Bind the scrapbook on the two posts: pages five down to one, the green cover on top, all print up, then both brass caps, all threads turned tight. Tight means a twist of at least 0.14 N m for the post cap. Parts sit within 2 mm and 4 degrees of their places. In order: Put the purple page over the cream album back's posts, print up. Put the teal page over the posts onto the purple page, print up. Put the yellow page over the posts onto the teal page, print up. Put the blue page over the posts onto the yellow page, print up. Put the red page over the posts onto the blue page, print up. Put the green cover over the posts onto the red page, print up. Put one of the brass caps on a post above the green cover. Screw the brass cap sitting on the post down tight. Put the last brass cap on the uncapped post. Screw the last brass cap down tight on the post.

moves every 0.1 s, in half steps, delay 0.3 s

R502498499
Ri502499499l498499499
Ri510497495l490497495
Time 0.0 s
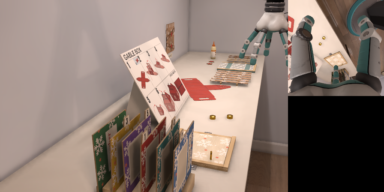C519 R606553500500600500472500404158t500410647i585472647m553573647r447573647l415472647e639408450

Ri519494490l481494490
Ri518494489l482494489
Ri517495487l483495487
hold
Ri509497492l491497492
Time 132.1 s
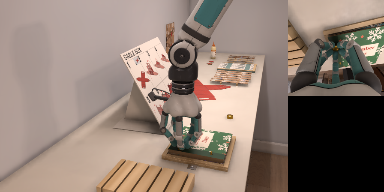C519 R527598439500600500600500503020t500482646i517495647m508515647r488513646l481499646e585453425

R560474580500424500500l498497500
R565486584499418498500m501500500r500502500
R567492583499416498500l500499500
R566494582500416500500
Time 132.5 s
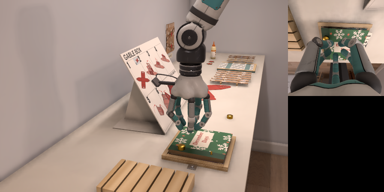C519 R534589448500600500594500534032t500476647i523493647m514520647r485518646l477494646e590442430

R564494582500416500500
R565498584500416500500
R565498584500416500500
R566500582500416500500
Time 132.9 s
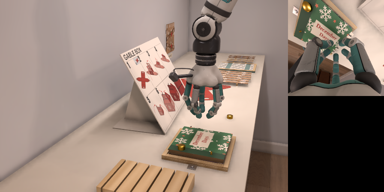C519 R547586466500600500557500582034t500476646i524492647m515520647r485520646l476493646e597438441

R566502582502416499500
R564506582502416499500
R564512582500416500500
R561520577500422500500
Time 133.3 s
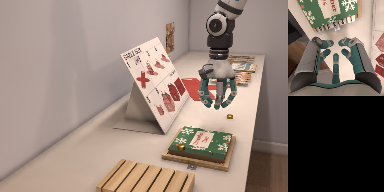C519 R559586481500600499507501600034t500476646i524492647m515520647r485520646l476493646e605437452

R548532559500438500500
R532536540502456499500
R519534522502474499500
R511524508503488501500
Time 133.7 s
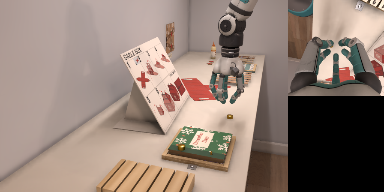C519 R575589501500600499442501582034t500476646i524492647m515520647r485520646l476493646e612440463

R504510503501496502500
hold
hold
hold
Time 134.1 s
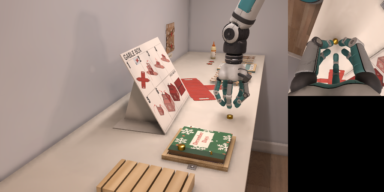C519 R579597508500600500425500566034t500476646i524492647m515520647r485520646l476493646e614446468

hold
R501498497
R500498496
hold
hold
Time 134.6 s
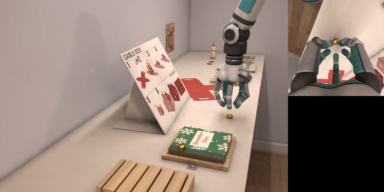C519 R579597508500600499425500566034t500476646i524492647m515520647r485520646l476493646e614447468

R503518501502500499500
R504538503
R504546503
R503542501
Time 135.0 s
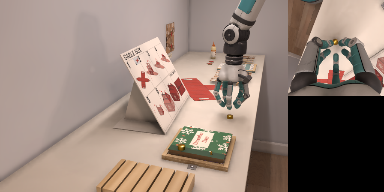C519 R579597507500600500425500566034t500476646i524492647m515520647r485520646l476493646e614447468

R504530498
R501516497
hold
R502500499
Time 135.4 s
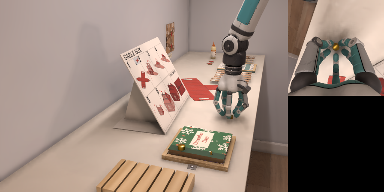C519 R580607508500600500425500566034t500476646i524492647m515520647r485520646l476493646e612454470

R502500499
hold
Ri501500500
R502500499
Rt500501500i499501500m499499500r501499500l501500500
R503500501t500505500i496502500m497496500r503497500l504501500
hold
Rt500505500i495501500m497496500r503496500l505501500
Rt500505500i495501500m497496500r502496500l505501500
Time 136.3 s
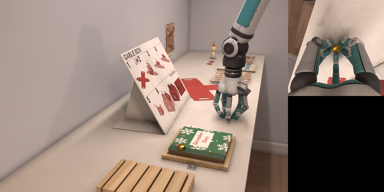C519 R580608508500600500425500566033t500476646i523492646m515520646r485520646l476493646e612456471

Rt500505500i495501500m497496500r502496500l505502500
Rt500503500i495502500m497496500r503496500l505502500
Rt500499500i499500500m500500499r503496500l505502500
Rt500504497i495502497m497496497r503497497l504501497
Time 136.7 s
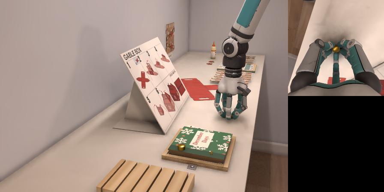C519 R580608508500600500425500566022t500482647i518494647m511515647r489516647l481494647e612456471

Rt500509495i490503494m493491494r506493494l509503494
Rt500512494i484505490m490486491r508488491l514504491
hold
hold
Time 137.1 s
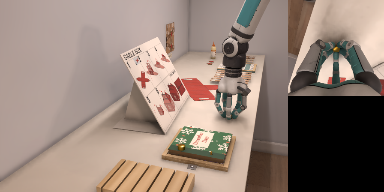C519 R580608508500600500425500566019t500483646i517495647m511514647r490514647l484495647e612456471

R503492496i486505492r509489492
R501482497
R498466496500496500500
R497452490500488500500
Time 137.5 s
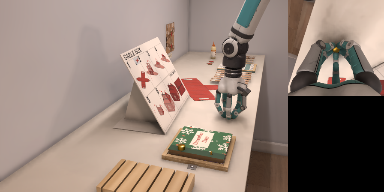C519 R580608508500600500425500566017t500484646i515495646m510514646r490513646l485495646e612456471

R492440475500470500500
R485434459500450500500
R478444440500430500500
R473460431500416500500
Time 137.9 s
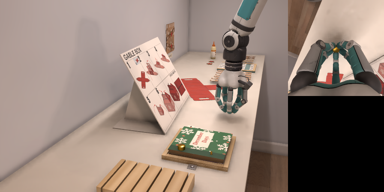C519 R579601507500600500421500561017t500484646i516495646m510514646r490513646l485495646e612451469

R472474427500412500500
R472480427500412500500
R473484426499410498500
R472486427499410498500
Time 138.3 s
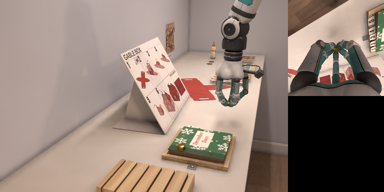C519 R574590494500600501401500511017t500484646i516495646m510514646r490513646l485495646e611439461

R473488426498412501500
R472486427498412501500
R474488428500410500500
R472488429500410500500i486504492l514505492
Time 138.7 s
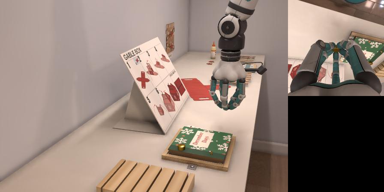C519 R567587478501600501415501447017t500484646i516495646m510514646r490513646l485495646e606434451

R473490426498412501500
R472490427498412501500
R474490428498412501500
R472490429500410500500
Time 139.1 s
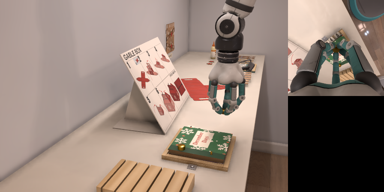C519 R561585462500600501466501406017t500484646i516495646m510514646r490513646l485495646e602431442

R472494429500410500500
R472498427498412501500
R474506428498412501500
R476514432498414501500
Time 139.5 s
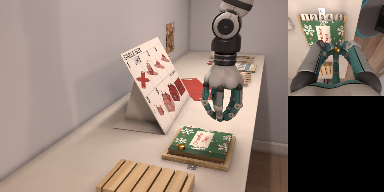C519 R555583446500600501532501405017t500484646i516495646m510514646r490513646l485495646e599430432

R479528443498430501500
R485540460500450500500m492486491r510490492l514504492
R492540479500470500500
R497530490498484501500
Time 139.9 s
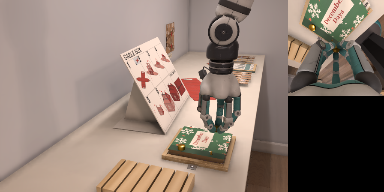C519 R549586431500600500582500443017t500484646i516495646m510514646r490513646l485495646e595431423

R501514497
hold
Rm491487491r508489493
R503498501
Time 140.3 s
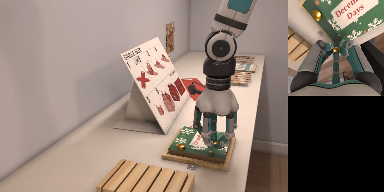C519 R547594426501600500592499461017t500484646i516495646m511513646r491514646l485495646e590438419

hold
hold
R504498503
hold
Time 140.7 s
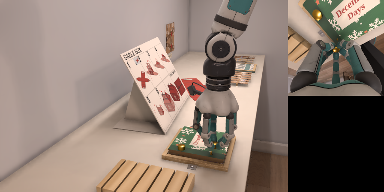C519 R547594426500600499592500461017t500484646i516495646m510513646r490513646l485495646e590439419

R504498503
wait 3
R499506512500502500500m491487491l514503492
R496516520500504500500
R496518520500504500500
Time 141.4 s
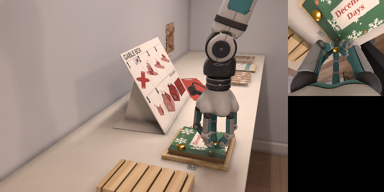C519 R547594427500600499592500461017t500484646i516495646m510513646r490513646l485495646e590439420

R499516512
R500512504
R501510502
R503508501
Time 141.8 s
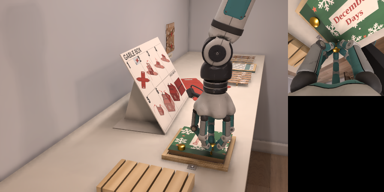C519 R546597430501600499591499458017t500484646i516495646m510513646r490513646l485495646e589442421

R503506501
R503506501
R503506501
hold
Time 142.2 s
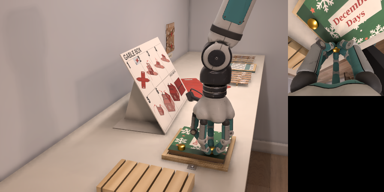C519 R546599430501600500591499458017t500484646i516495646m510513646r490513646l485495646e588444422

R501500502
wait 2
R503500501501544502500
R503500501500588500500
R503500501500606500500
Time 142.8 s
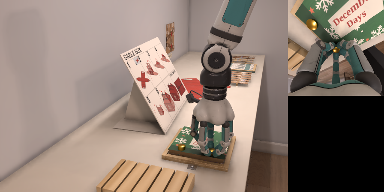C519 R546601430500600500591499458017t500484646i516495646m510513646r490513646l485495646e587445422

R503500501500608500500
R503500501500608500500
R503500501500608500500
R503500501500608500500
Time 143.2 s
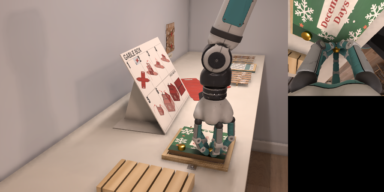C519 R546601430500600500559500419017t500484646i516494646m510513646r490513646l485495646e587445422

R502500499500608500500
R500500500500608500500
R500500500500608500500
R500500500500610500500
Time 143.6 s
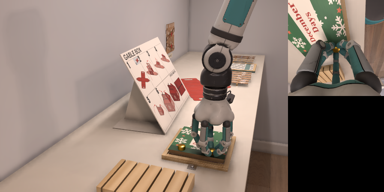C519 R546601430500600500484500401017t500484646i516494646m510513646r490513646l485495646e587445422

R500500500500610500500
R500500500498608501500t501511494i486506492m490487492l514503492
R500500500498608501500
R500500500500608500500
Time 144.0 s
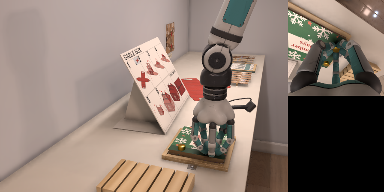C519 R546601430500600500418500443017t500484646i516494646m511513646r491513646l485495646e587445422

R500500500500608500500
R500500500500608500500
R500500500500608500500
R500500500500608500500
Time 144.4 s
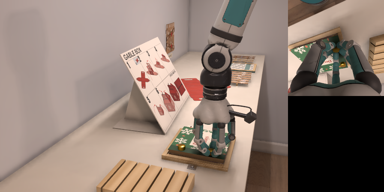C519 R546601430500600500402501519017t500484646i516494646m510513646r490513646l485494646e587445422

R500500500501608502500
R501500502501608502500
R501500502500608500500
R500500500500608500500
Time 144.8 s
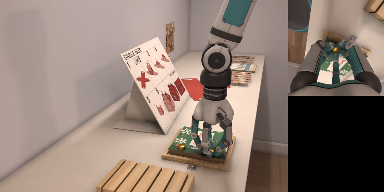C519 R546601430501600499445501583017t500484646i515495646m510513646r490513646l485494646e587445422

R500500500500608500500
R501500502500608500500
R501500502500608500500
R501500502500608500500
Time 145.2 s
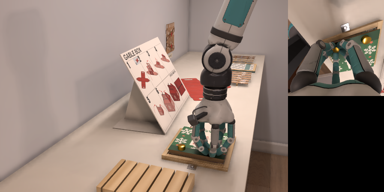C519 R546601430500600500511500599017t500484646i515495646m510513646r490513646l485494646e587445422

R501500502500608500500
R501500502501608502500t501511494m491487491r508490493l513504492
R501500502501578502500t500505497i493502497m496493496r504495497l507502497
Rt500499500i500500501m500499500r501500500l500499500
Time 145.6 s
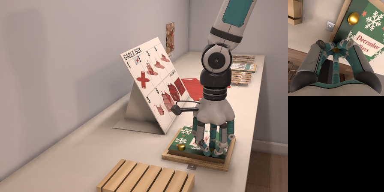C519 R546601430501600500584500554017t500484646i515495646m510513647r490513646l485494646e587445422

R501500502500478500500i501500500m500501500r500501500l500499500
R501500502500430500500l499499500
R503500501500402500500t500499500i501500499m501500500r500500499
R503498501500394500500i501499499m501500499r500501499l499500499
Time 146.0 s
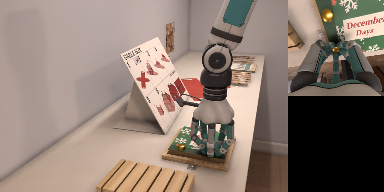C519 R546601430500600500600500502018t500483646i516494647m511514647r490514646l484495646e587445422

R501498502498392501500t500496499i503498499m504502499r498503499l497500499
R501498502498392501500t500497500i503499500r498503500
R503498501500394500500t500498500i502499500m502502500r499502500
R503498501500394500500i501500501r500500501
